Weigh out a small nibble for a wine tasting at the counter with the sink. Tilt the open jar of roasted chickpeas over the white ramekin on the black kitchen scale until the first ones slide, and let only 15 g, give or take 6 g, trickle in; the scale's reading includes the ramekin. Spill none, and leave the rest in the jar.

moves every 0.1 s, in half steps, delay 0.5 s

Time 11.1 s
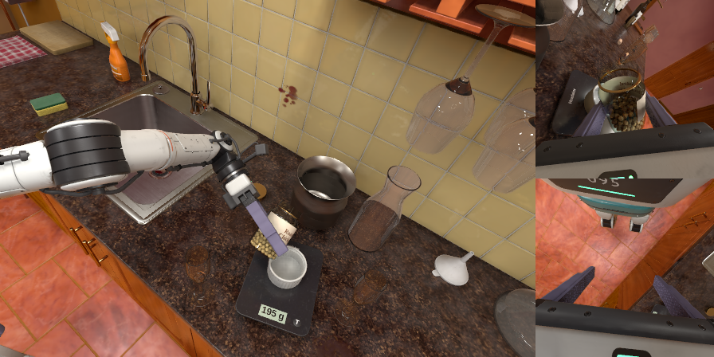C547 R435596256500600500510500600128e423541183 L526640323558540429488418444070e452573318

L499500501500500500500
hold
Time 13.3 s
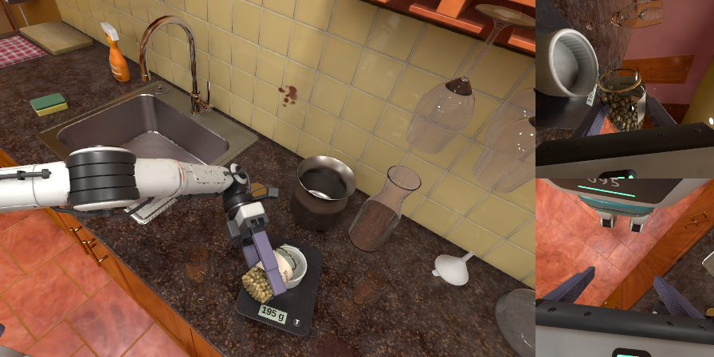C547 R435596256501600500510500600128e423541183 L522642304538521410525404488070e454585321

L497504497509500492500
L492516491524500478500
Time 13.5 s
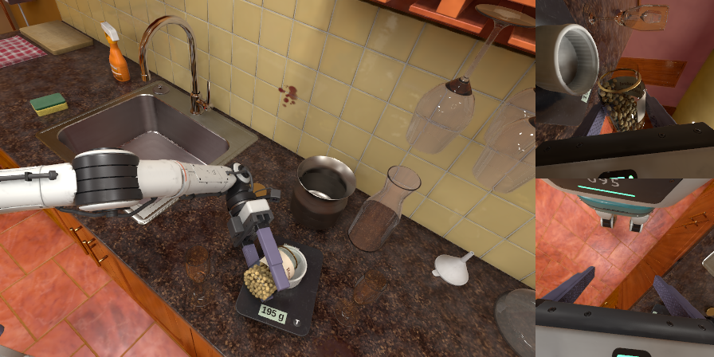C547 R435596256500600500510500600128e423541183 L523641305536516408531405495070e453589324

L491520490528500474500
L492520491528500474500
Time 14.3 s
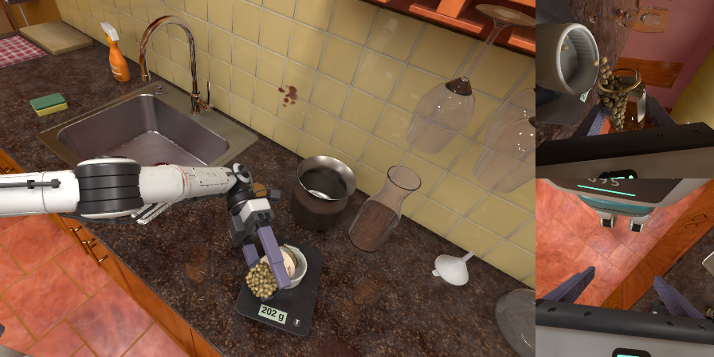C547 R435596256500600500510500600128e423541183 L522642304538521410525404489070e454587318

hold
L501492501491500508500
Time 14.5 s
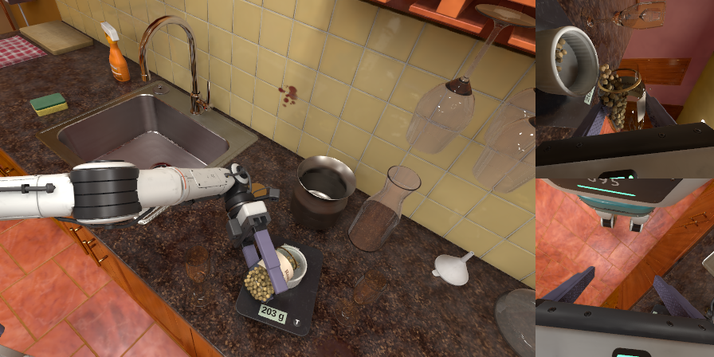C547 R435596256500600500510500600128e423541183 L522643304539524411520403483070e454587316

L504484504481500518500
L505480506475500523500
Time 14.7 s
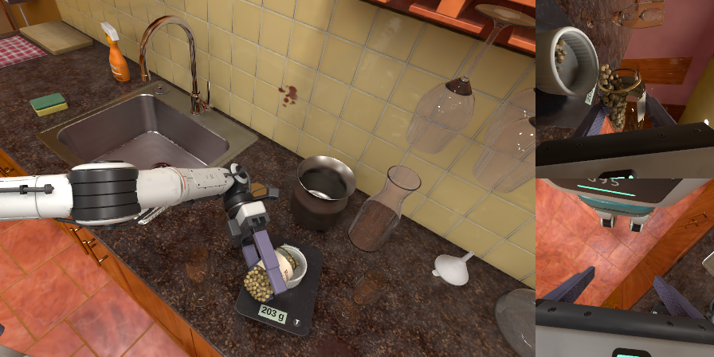C547 R435596256500600500510500600128e423541183 L522643304539523411520403483070e454587317

L507476507474498524500
L509476510475498526500
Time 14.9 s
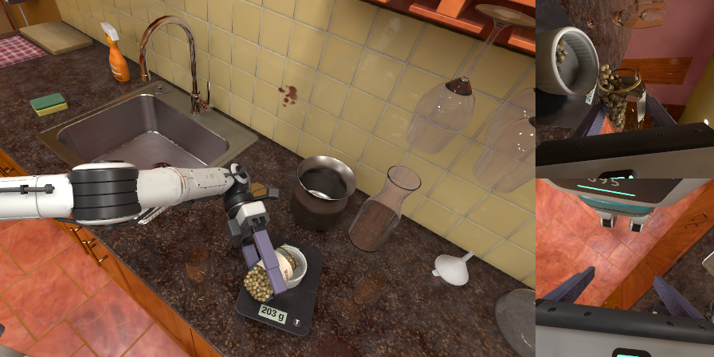C547 R435596256500600500510500600128e423541183 L522643304538523411520403483070e454587317

Re500502500 L508480509478500523500e496528522
L501496501496500504500e502516490
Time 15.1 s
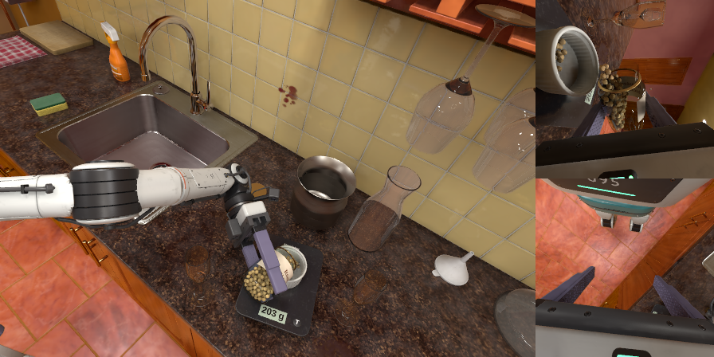C547 R435596256500600500510500600128e423541183 L522642304537521410525404488070e454588319

L493512493516500482500
L492516488527500473500
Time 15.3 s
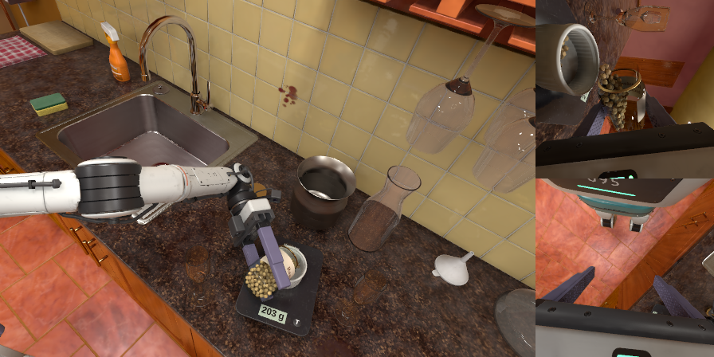C547 R435596256500600500510500600128e423541183 L523640305536515408534406498070e454590323

L491520490528500474500
L492520494526500476500
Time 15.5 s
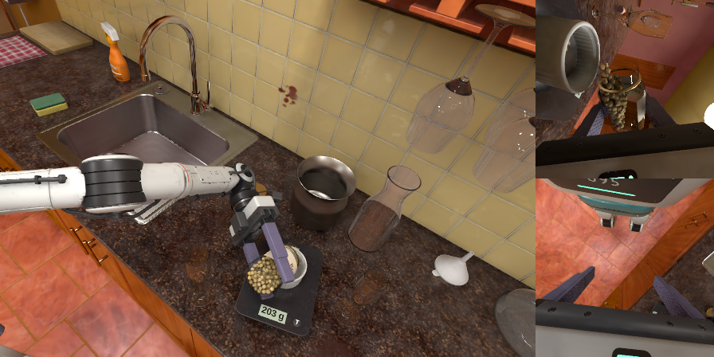C547 R435596256501600500510500600128e423541183 L524638306535509407543410507070e453593326

L496516496522500480500
L497508497513502488500
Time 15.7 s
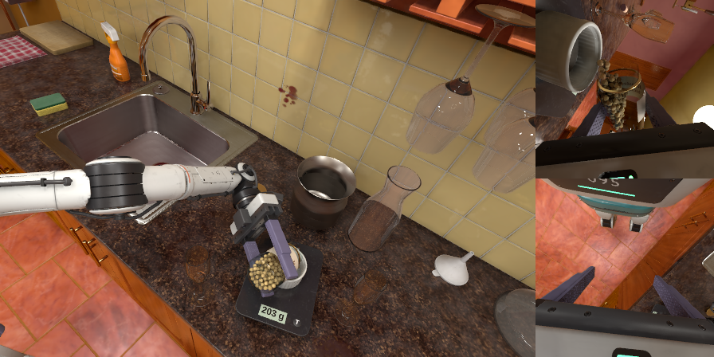C547 R436596256500600500510500600128e423541183 L524638306535510407541409506070e454593322

hold
hold
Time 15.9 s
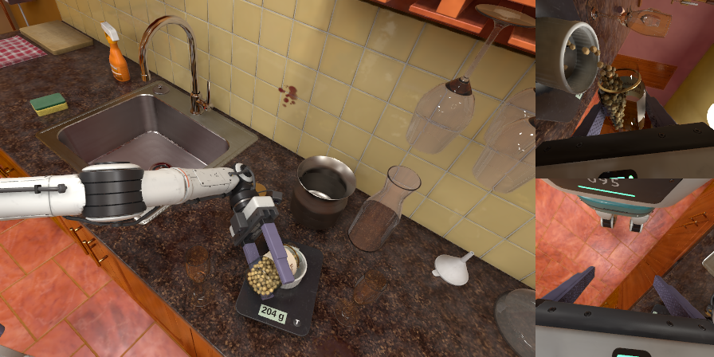C547 R435596256500600500510500600128e423541183 L522641305537518409530405493070e454590318

hold
hold
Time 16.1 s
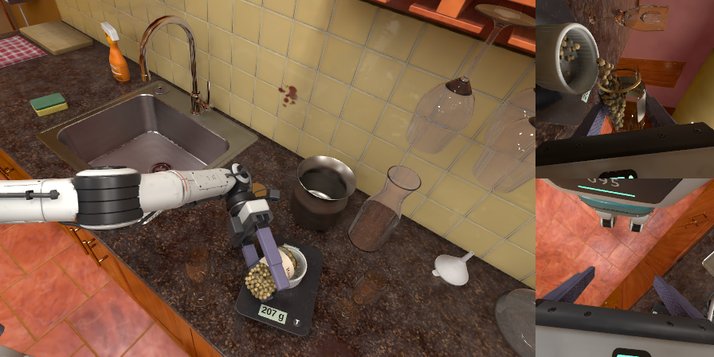C547 R435596256500600500510500600128e423541183 L522643304539522410523404487070e455589315

hold
hold
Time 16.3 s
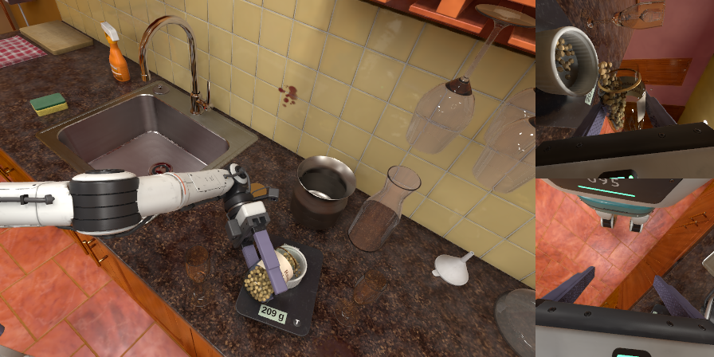C547 R435596256500600500510500600128e423541183 L522643304539524411520403483070e455589314

L499500499503500497500
L499502499506500495500
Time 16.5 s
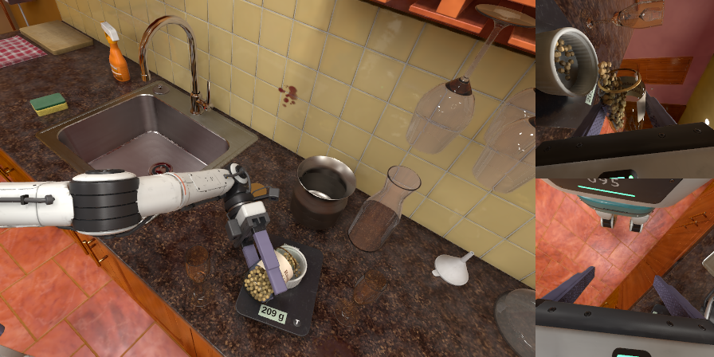C547 R435596256500600500510500600128e423541183 L522643304539524411520403483070e455589314

L499502499510500491500
L499500499516500485500
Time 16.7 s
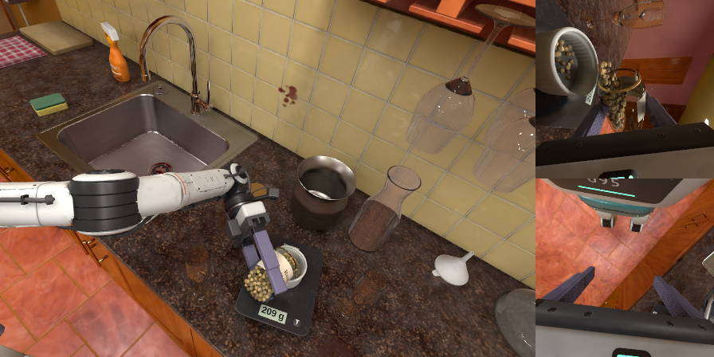C547 R435596256500600500510500600128e423541183 L522643304539524411520403483070e455589314

L499494501521500481500
L501488507522500477500
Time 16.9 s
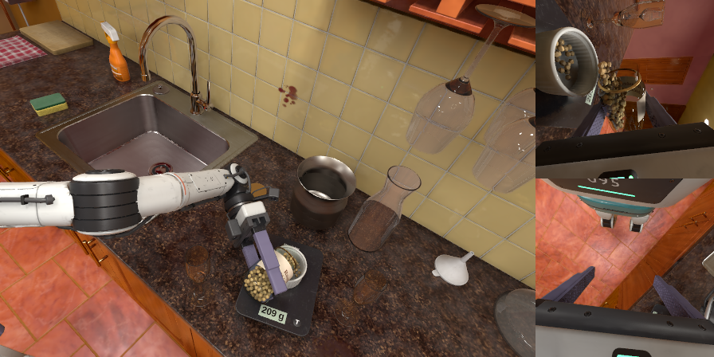C547 R435596256500600500510500600128e423541183 L522644304539524411519403482070e455589314

L505482523525498474500
L510480543526494476500
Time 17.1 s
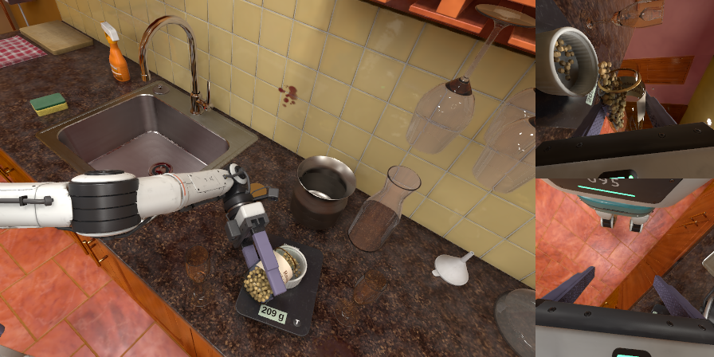C547 R435596256500600500510500600128e423541183 L521644304539525412517403480070e455588312

L514484563526492476500
L515490578525492477500
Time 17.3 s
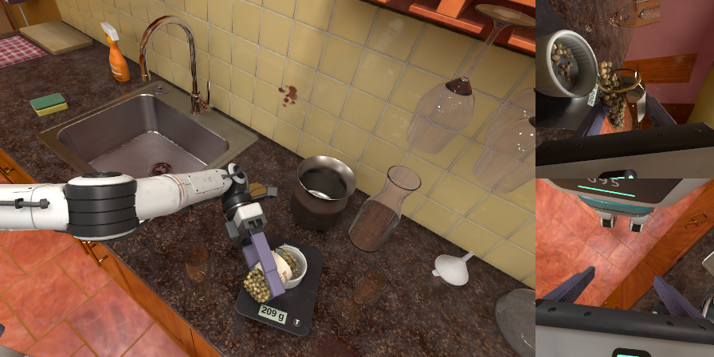C547 R435596256500600500510500600128e423541183 L521644304541529414511404473070e455586309

L516494591525490480500
L514498598525488480500
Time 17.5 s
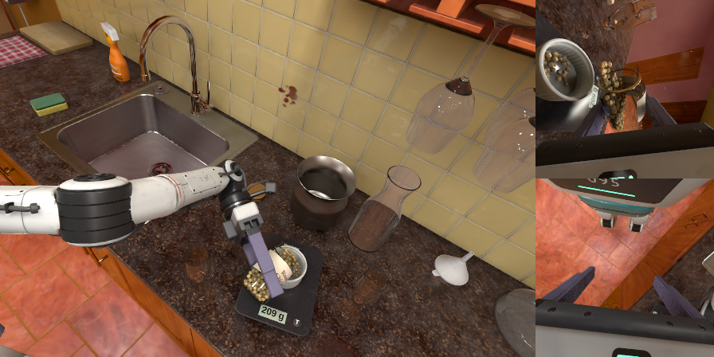C547 R435596256500600500510500600128e423541183 L522642306546534418500407462070e454584307

L510500599523488481500
L507500599522488483500
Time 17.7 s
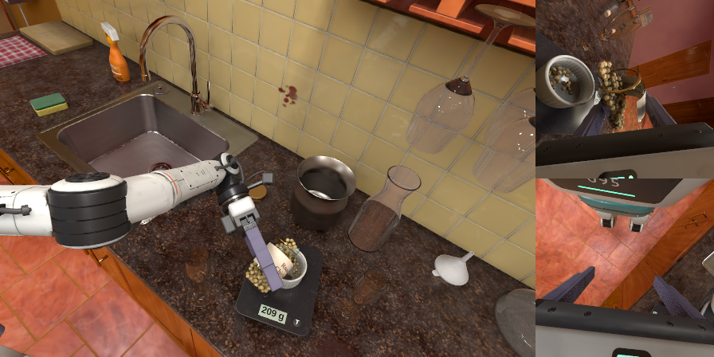C547 R435596256500600500510500600128e423541183 L523641311550537421495411455070e454582307

L503500598523486484500
L499500599523486484500
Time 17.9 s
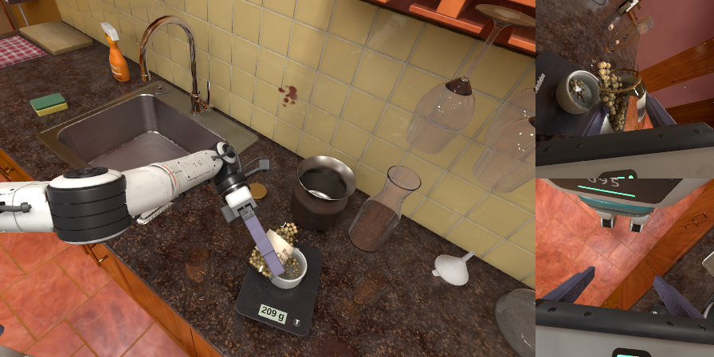C547 R435596256500600500510500600128e423541183 L525640323557540428488418444070e454582310

L493498599522486485500
L487500599523486487500
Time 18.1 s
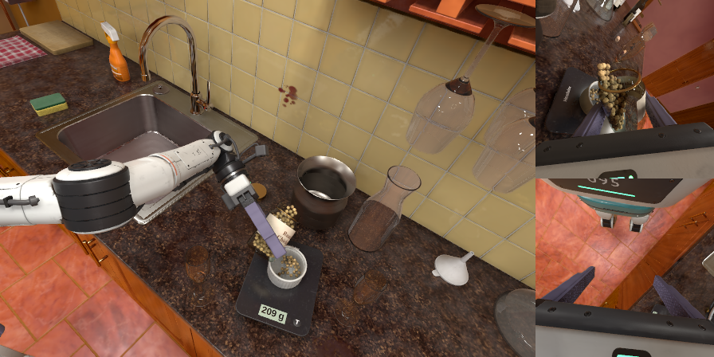C547 R435596256500600500510500600128e423541183 L526640331562542433485423438070e454583315

L483502597525486485500
L479506595525486485500
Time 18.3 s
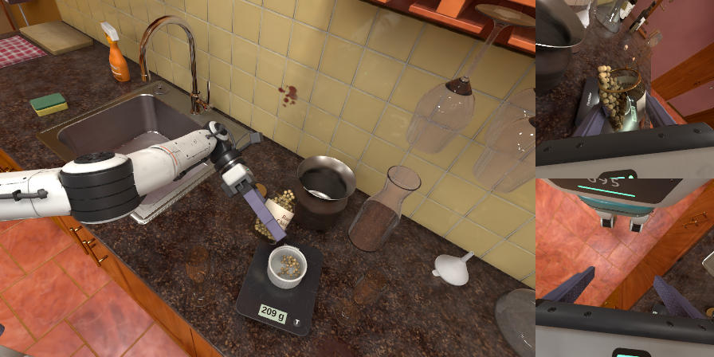C547 R435596256500600500510500600128e423541183 L527640342567543440483429431070e454584319

L473508595526486487500
L469510594527488488500
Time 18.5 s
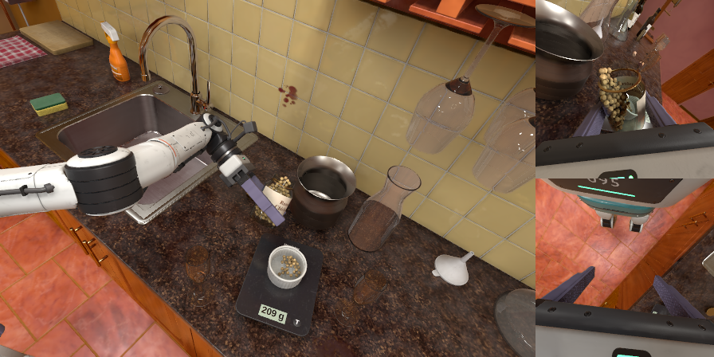C547 R435596256500600500510500600128e423541183 L526640356574544449484439423070e453585324

L462514589527488488500
L458518585529486487500
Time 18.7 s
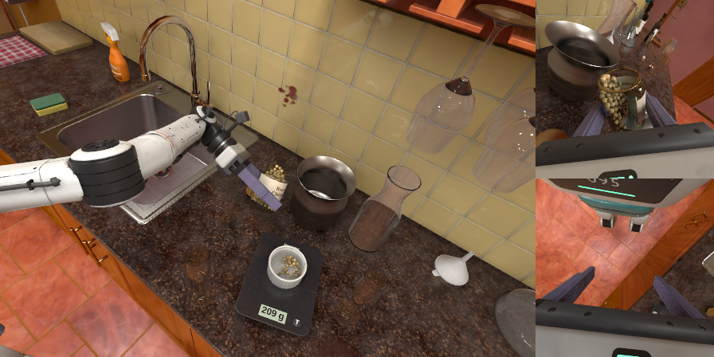C547 R435596256500600500510500600128e423541183 L524640367579544457485447416070e452586327

L456520579532486487500e490502525
L455526572532488490500e490506525
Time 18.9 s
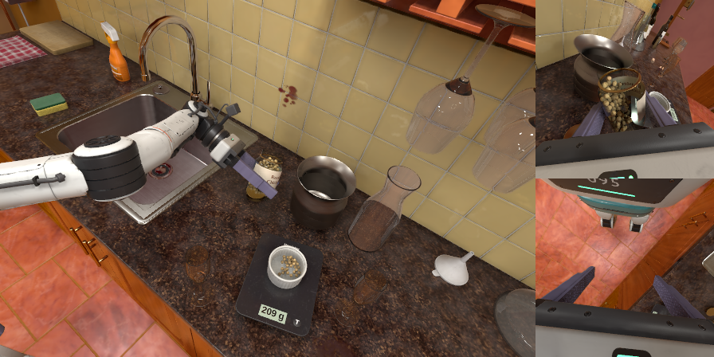C547 R435596256500600500510500600128e423541183 L522641375582544464486454412070e452587331

L454536562530490491500e489510526
L457548553527490491500e487516531
